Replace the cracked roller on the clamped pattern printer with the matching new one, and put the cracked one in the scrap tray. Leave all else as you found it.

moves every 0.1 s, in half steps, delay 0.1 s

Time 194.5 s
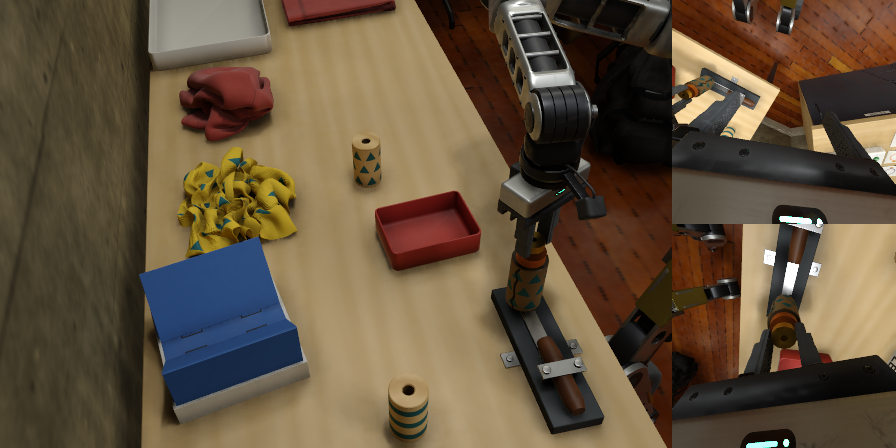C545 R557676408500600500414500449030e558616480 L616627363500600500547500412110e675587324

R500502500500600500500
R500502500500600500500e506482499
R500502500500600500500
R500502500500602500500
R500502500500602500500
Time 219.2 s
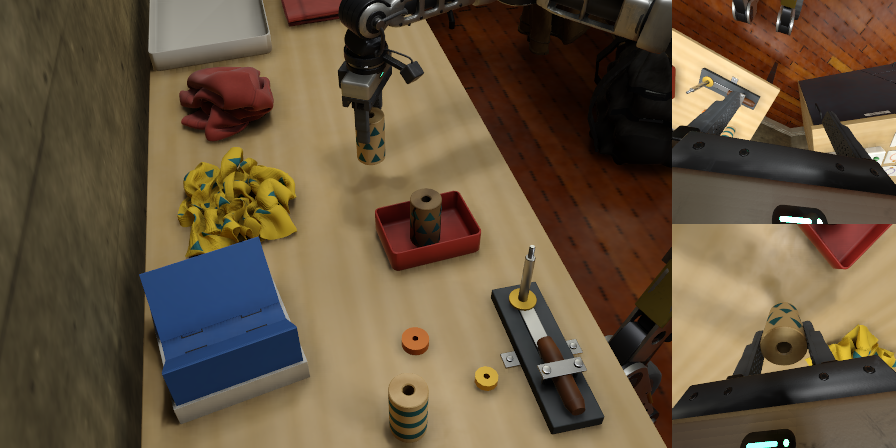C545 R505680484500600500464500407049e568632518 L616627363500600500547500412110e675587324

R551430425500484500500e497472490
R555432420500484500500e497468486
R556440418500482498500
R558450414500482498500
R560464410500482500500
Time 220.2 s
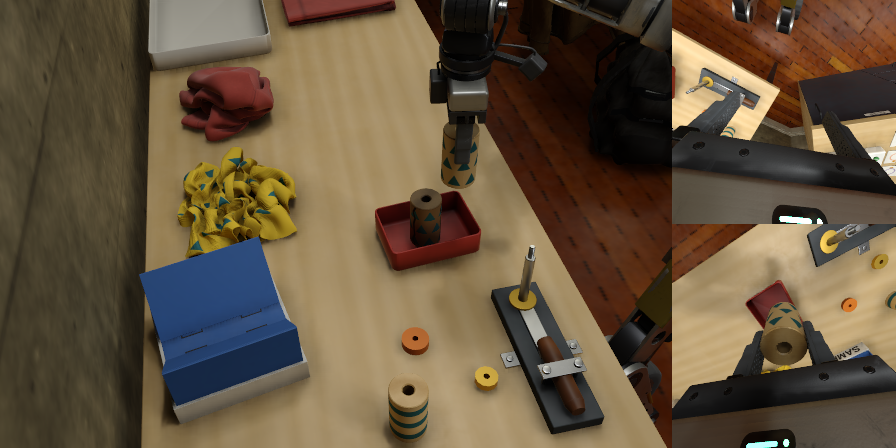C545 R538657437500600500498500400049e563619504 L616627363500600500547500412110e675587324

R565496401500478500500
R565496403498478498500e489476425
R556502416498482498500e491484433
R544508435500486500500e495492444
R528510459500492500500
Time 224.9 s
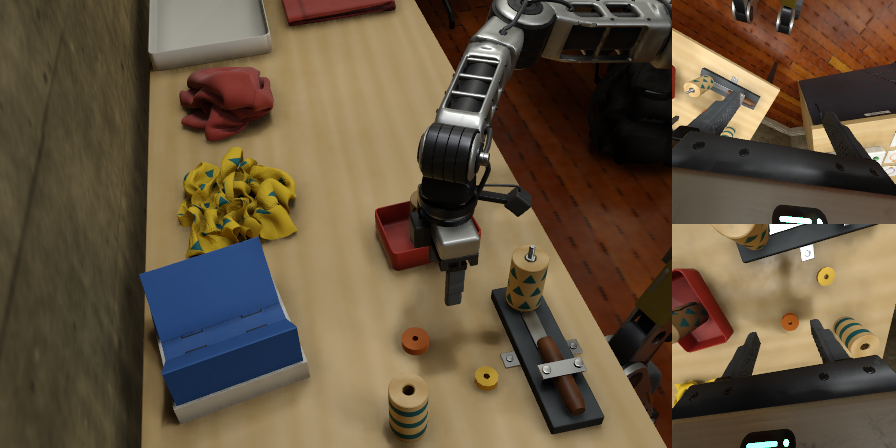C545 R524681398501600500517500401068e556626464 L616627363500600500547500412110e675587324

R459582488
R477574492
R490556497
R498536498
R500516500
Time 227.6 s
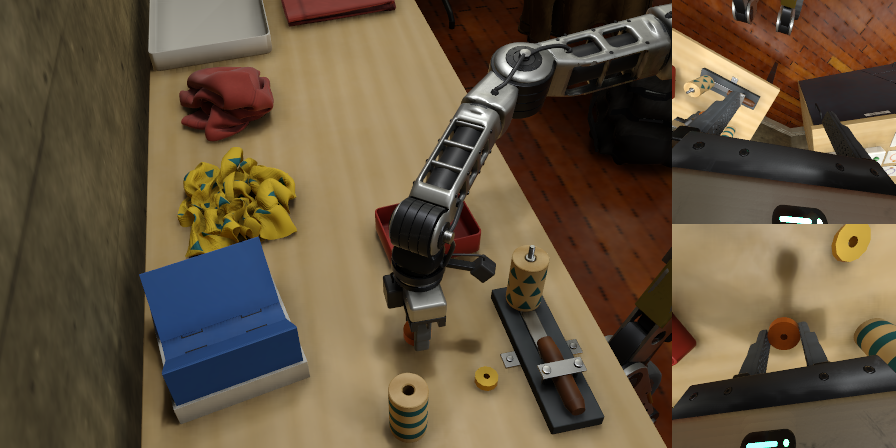C545 R518704396500600500517500401039e557639456 L616627363500600500547500412110e675587324

R527402507
R531402509
R537410512
R548424515500498500500
R562446518e504460544
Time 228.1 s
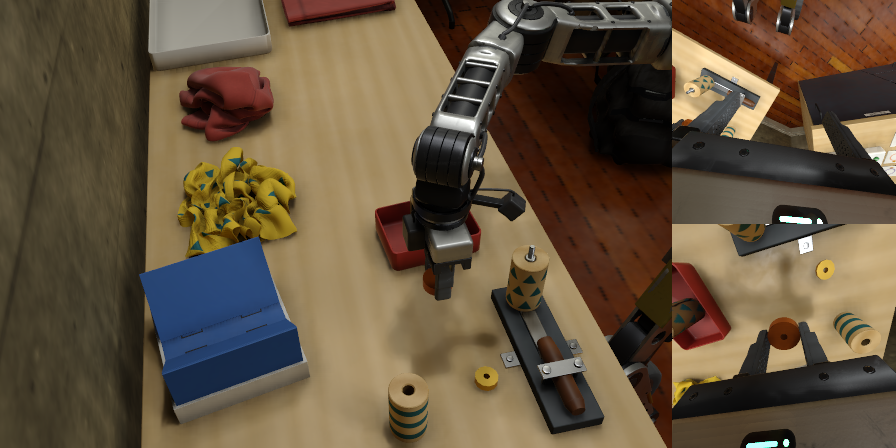C545 R525678398500600500517500401039e556626463 L616627363500600500547500412110e675587324

R579470523500498498500
R589488528
R595498529500498498500
R587506526
R568512520
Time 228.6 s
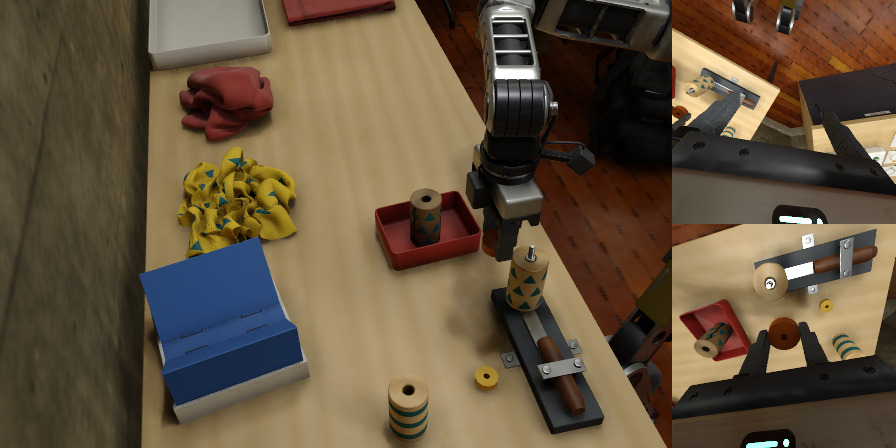C545 R547670405499600500519500402039e557620476 L616627363500600500547500412110e675587324

R543516512
R521514506
R506510501
R502506500500498500500
hold
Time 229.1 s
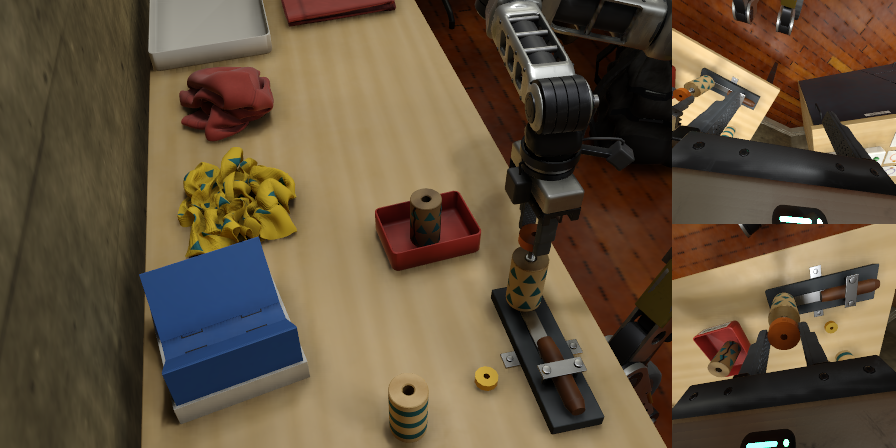C545 R557673408500600500519500402039e557620481 L616627363500600500547500412110e675587324

hold
hold
R498502500
R498504500
R500510500
R500516500
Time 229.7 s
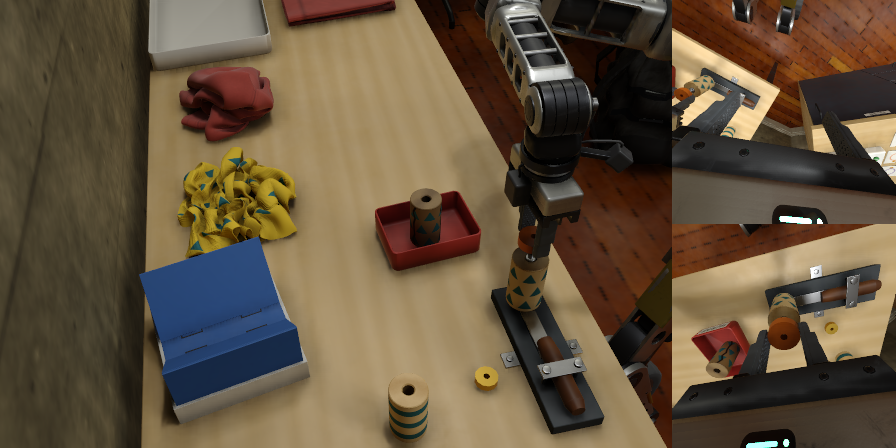C545 R557674408500600500520500402039e557621481 L616627363500600500547500412110e675587324

R500520500
R500520500
R500520500
R500518500
R500512500
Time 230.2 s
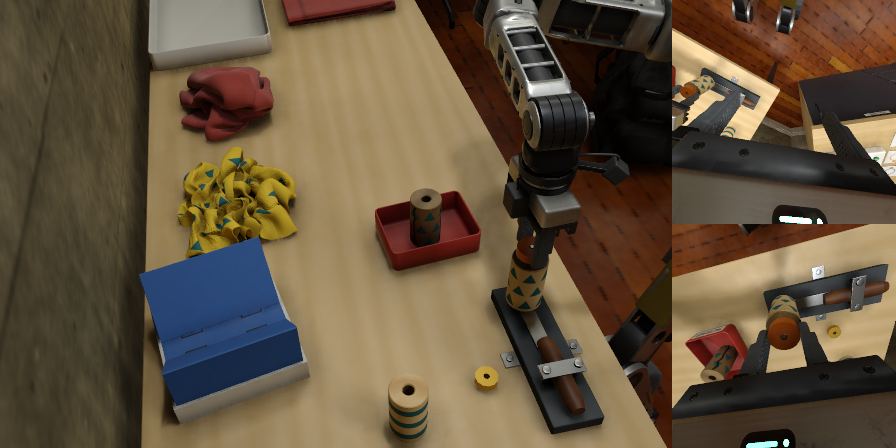C545 R557679408500600500520500402039e556623480 L616627363500600500547500412110e675587324

R500508500
hold
hold
hold
R500500500500500500515
hold
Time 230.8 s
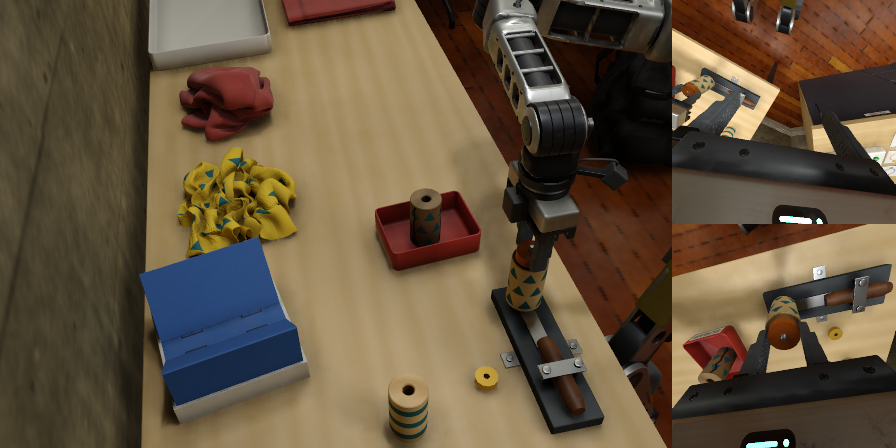C545 R557681408500600500520500402039e556624480 L616627363500600500547500412110e675587324

hold
hold
R500494500
R500486500
R498474496
R495464488e505478487
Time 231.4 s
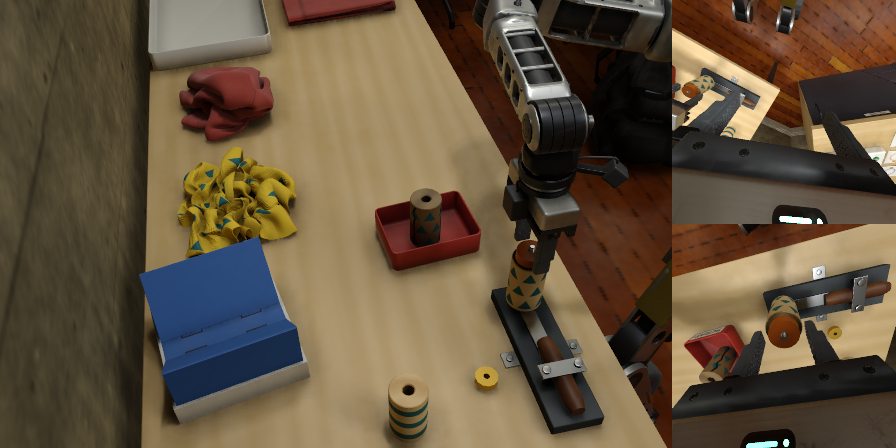C545 R557679408500600500520500402054e556624481 L616627363500600500547500412110e675587324

R485466471500498500500e503480472
R471480453500496500500e501490452
R460498436500494500500
R454516424500492500500
R454532422500492500500
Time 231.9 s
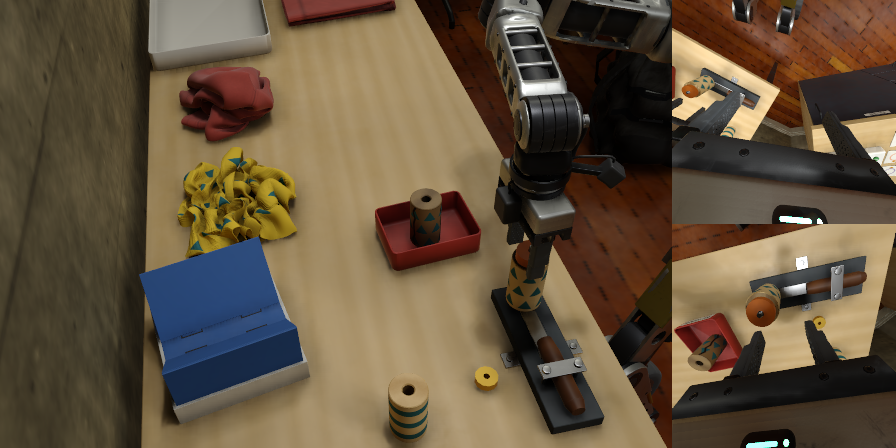C545 R551673398500600500522500403054e557620470 L616627363500600500547500412110e675588324

R457548426500492500500
R462564439500494502500
R471576455498496502500
R481578468
R488574481500498502500
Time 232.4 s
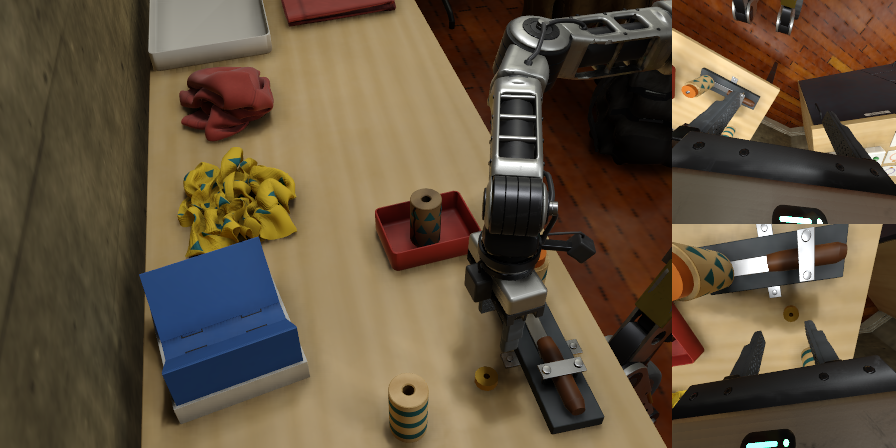C545 R541687380501600500528500404054e559630450 L616627363500600500547500412110e675587324

R495558492500498502500
R498538498
R500522500
hold
hold
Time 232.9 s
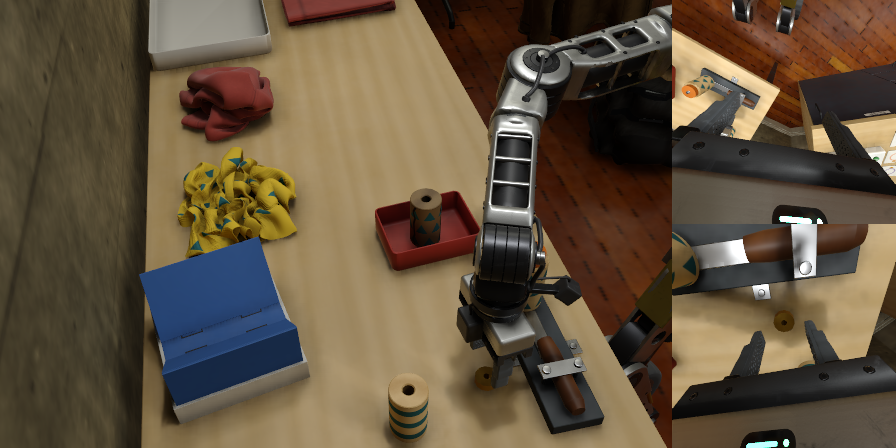C545 R540701378500600500529500404054e560637447 L616627363500600500547500412110e675588324

hold
hold
R500510500500500500496
R500522500
R500536500
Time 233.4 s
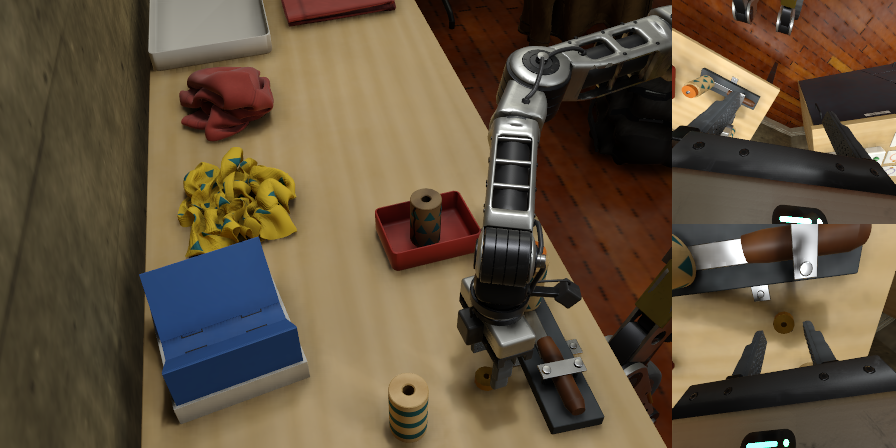C545 R540702378500600500529500404050e560637447 L616627363500600500547500412110e675588324

R500542500
R500536500
R498522500
R500510500
hold
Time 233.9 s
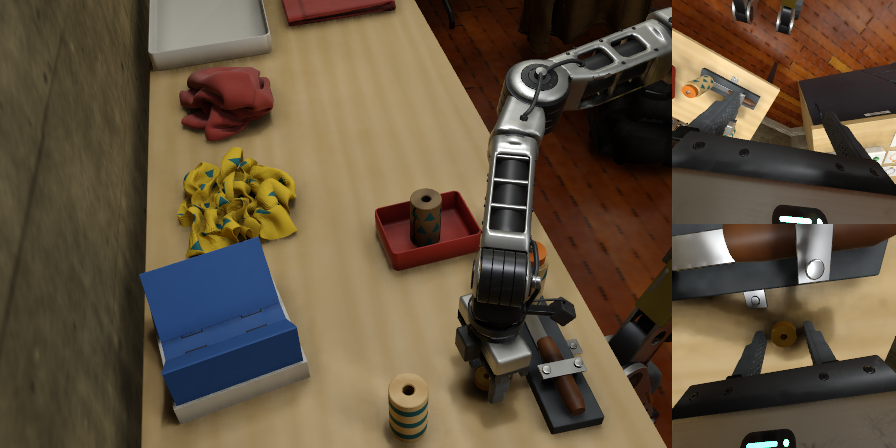C545 R540711378500600500529500404050e560642446 L616627363500600500547500412110e675588324

hold
hold
R498500500500500500460
R498500500500500500460
R500500500500500500462
hold
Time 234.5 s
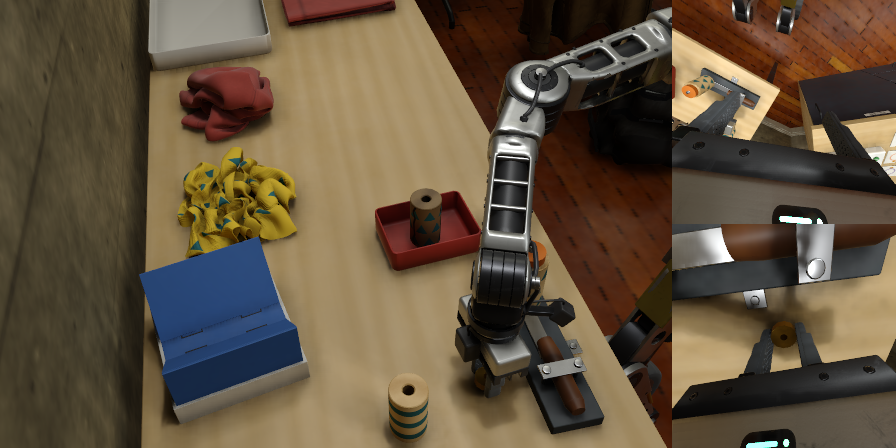C545 R540711378500600500529500404030e560642446 L616627363500600500547500412110e675588324

R502494500
R500484502
R500462504500498500500
R505436508500494500500
R509414511500490500500
R510400519500486498500
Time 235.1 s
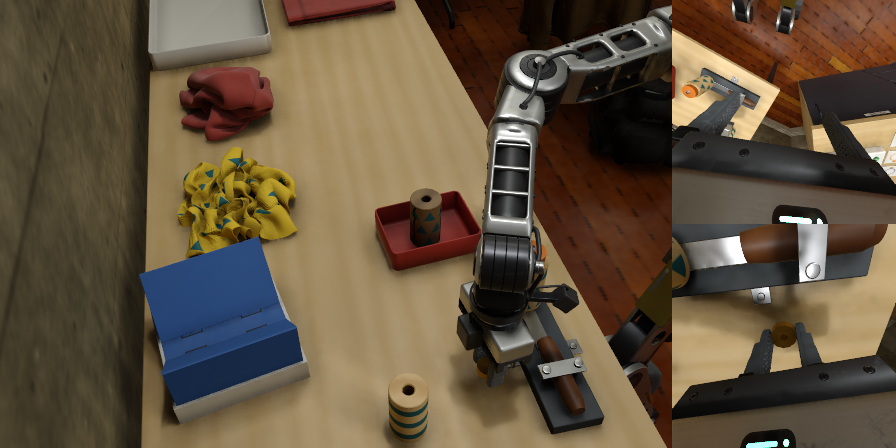C545 R540703379500600500531500405030e559638448 L616627363500600500547500412110e675588324

R514394523500482498500e497440530
R517396527500478500500
R522408536502470500500
R529430551502460500500
R541458566500448500500
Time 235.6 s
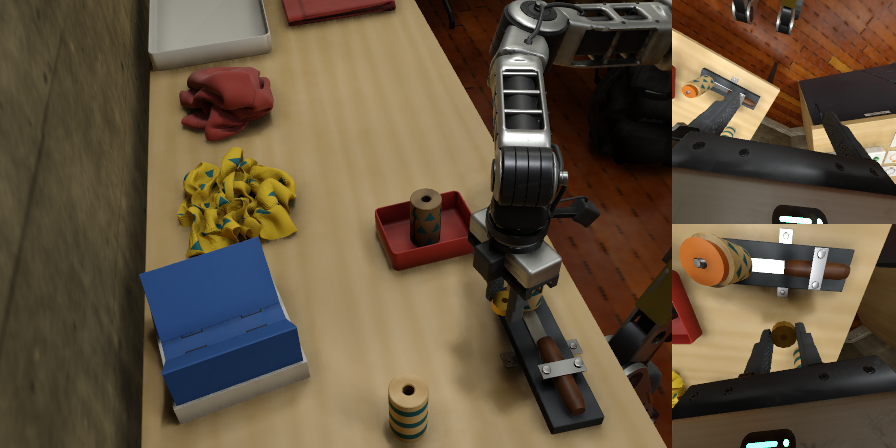C545 R545674387500600500553500415030e558622460 L616627363500600500547500412110e675587324

R548482582500436500500
R548500580502436498500
R539510567502448498500
R526516544500464498500
R514516523500482500500
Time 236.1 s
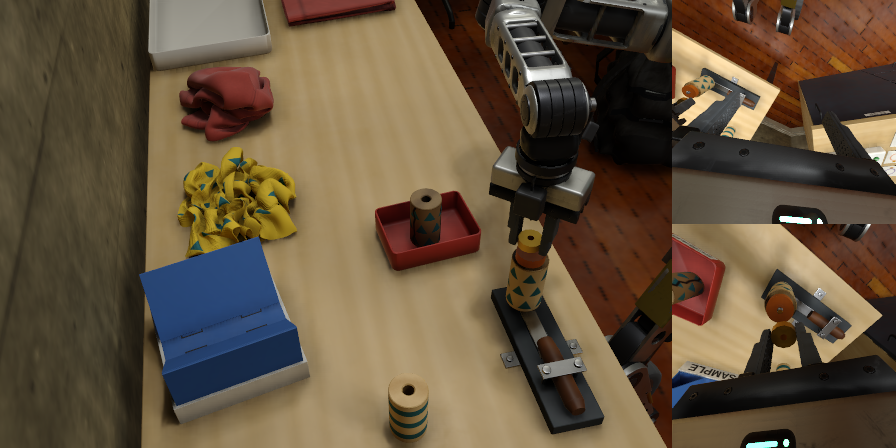C545 R555671405500600500586500449030e556622477 L616627363500600500547500412110e675587324

R505510508502494500500
hold
R500502500
hold
hold
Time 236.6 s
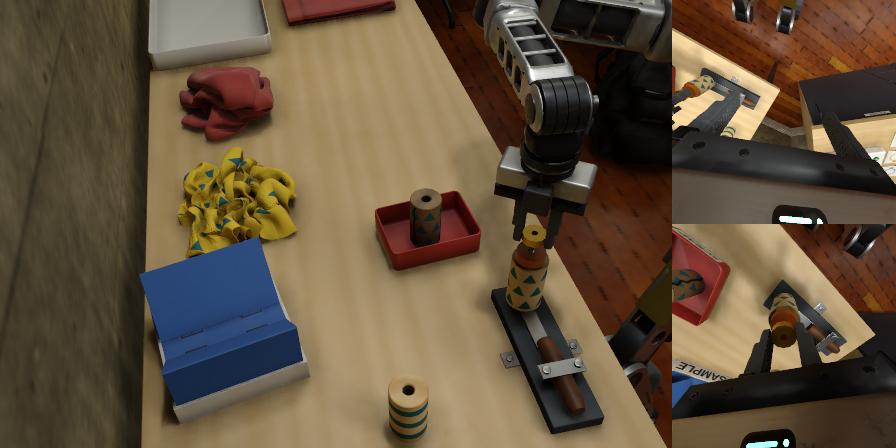C545 R557673408500600500590500457030e556623480 L616627363500600500547500412110e675587324

R500502500
R500504498
R500508498
R500510498
R500510500
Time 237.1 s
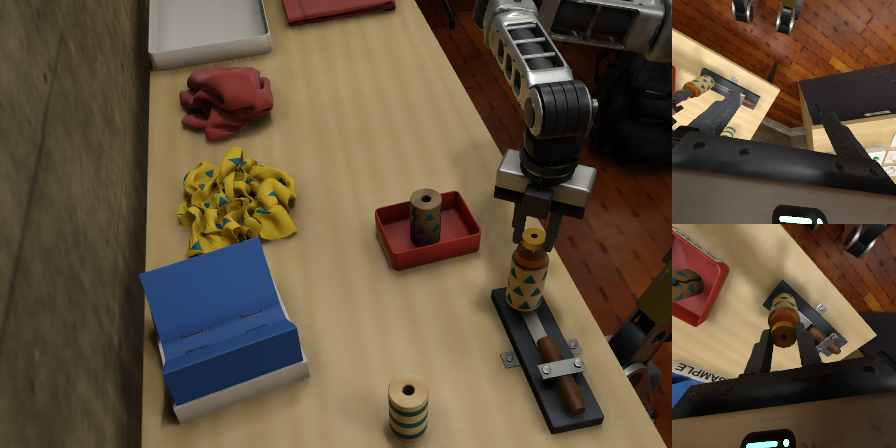C545 R557675408500600500590500457030e556624480 L616627363500600500547500412110e675587324

R500508500e500498504
R500506500e500498504
R500504500e500498502
hold
hold
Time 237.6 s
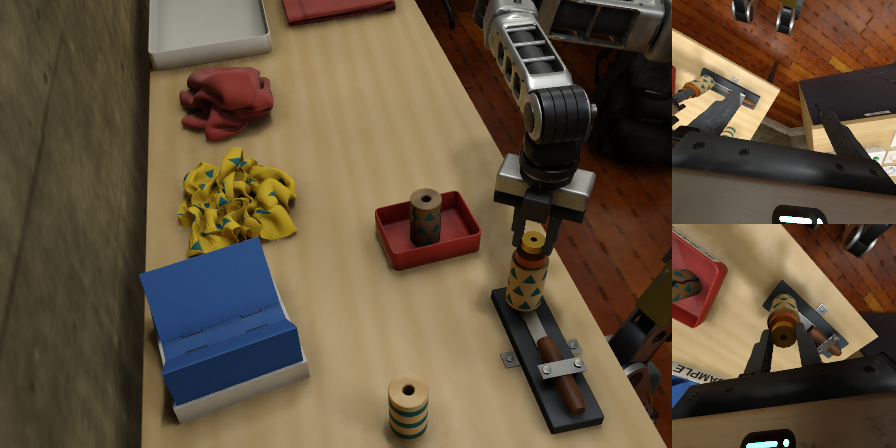C545 R557676408500600500590500457030e556624480 L616627363500600500547500412110e675587324

hold
R500504500500544500500
R498504500500588500500
R498504500500606500500
R498504500500608500500e504486500
R498504500500608500500
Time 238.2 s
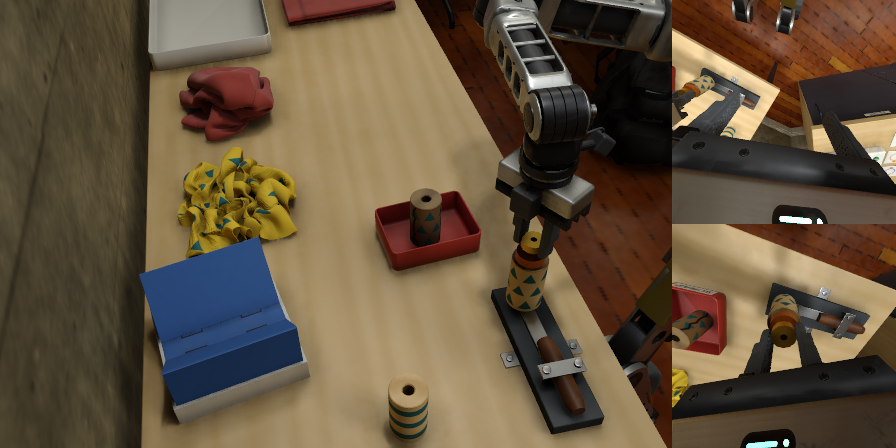C545 R557676408500600500557500418030e556623480 L616627363500600500547500412110e675587324

R500504502500608500500
R500504502500610500500
R500504502500610500500
R500504502500608500500e504484502
R500504502500608500500
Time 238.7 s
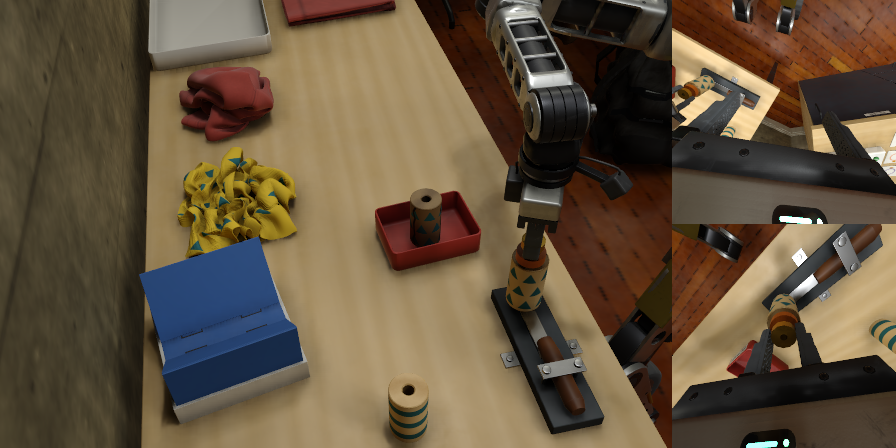C545 R557676408500600500461500408030e557620481 L616627363500600500547500412110e675588324

R500504502500608500500
R500504502500608500500
R500504500500608500500e506482499
R500504500500608500500
R500504500500608500500
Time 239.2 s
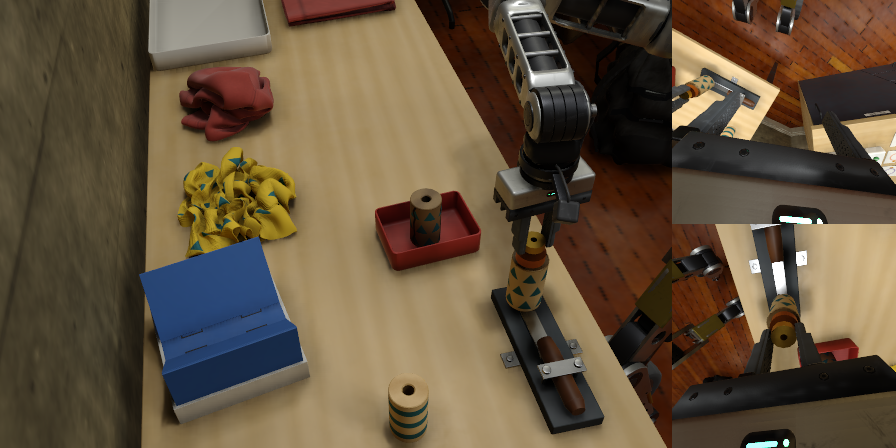C545 R557676409500600500401500483030e558616480 L616627363500600500547500412110e675587324

R500504500500608500500
R500504500500608500500
R500504500500608500500e506484497
R500504500500610500500
R500504500500610500500
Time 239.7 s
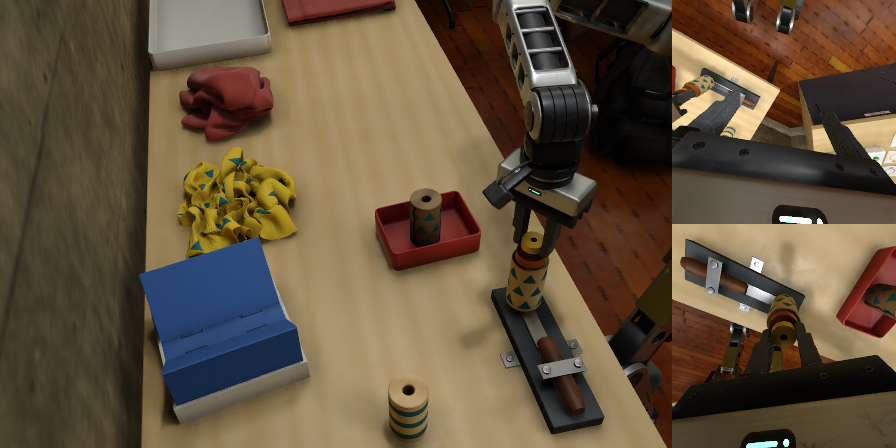C545 R558676408500600500433500574030e559612480 L616627363500600500547500412110e675587324

R500504500500608500500e510478495
R500504500500608500500
R500504498500608500500
R500504498500608500500
R500504498500608500500
